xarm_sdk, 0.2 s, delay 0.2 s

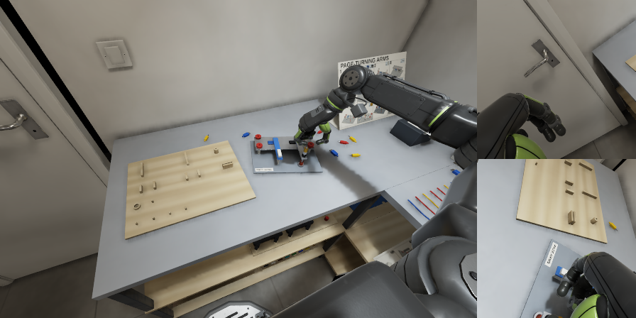R 442 -442 148, -12 -18 -98, 48 85 -22, 12, tips 18 27 107, 17 66 108, 6 43 74, -10 40 66, -21 39 59. L 427 416 342, 0 -1 -100, -100 -1 0, 33, tips 15 -23 124, 24 -70 125, 6 -71 125, -10 -40 66, -21 -39 60. Base. Head -23 46. Camera 96 -32 573, 64 -27 -72, -39 -92 0
right.set_servo_cartesian([441.9, -441.8, 147.6, -167.6, -1.1, 150.0])
right.set_gripper_position(109)
right.move_thumb(17.6, 27.5, 106.7)
right.move_index(17.3, 66.3, 107.9)
right.move_middle(6.4, 43.3, 73.9)
right.move_ring(-10.0, 40.3, 65.7)
right.move_little(-21.3, 39.4, 59.3)
left.set_servo_cartesian([426.5, 416.2, 342.0, -179.8, -0.3, -89.4])
left.set_gripper_position(293)
left.move_thumb(15.1, -22.8, 124.0)
left.move_index(23.8, -70.4, 125.3)
left.move_middle(6.1, -71.4, 124.9)
left.move_ring(-9.7, -40.3, 65.8)
left.move_little(-21.3, -39.2, 59.7)
base.move(0.0, 0.0, 0.0)
head.move(-22.9, 45.7)

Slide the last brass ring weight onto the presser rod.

right.set_servo_cartesian([373.0, -403.0, 191.3, -167.6, -1.4, 150.0])
right.move_thumb(17.6, 27.5, 107.5)
right.move_index(17.2, 66.4, 107.2)
right.move_middle(6.4, 43.3, 73.6)
right.move_ring(-10.0, 40.2, 65.4)
right.move_little(-21.1, 39.5, 59.4)
left.set_servo_cartesian([426.3, 416.2, 342.1, -179.8, -0.4, -89.4])
left.set_gripper_position(295)
left.move_thumb(15.2, -22.6, 124.0)
left.move_index(23.8, -71.2, 125.6)
left.move_middle(6.1, -71.3, 125.0)
left.move_ring(-9.8, -40.3, 65.5)
left.move_little(-21.0, -39.1, 59.9)
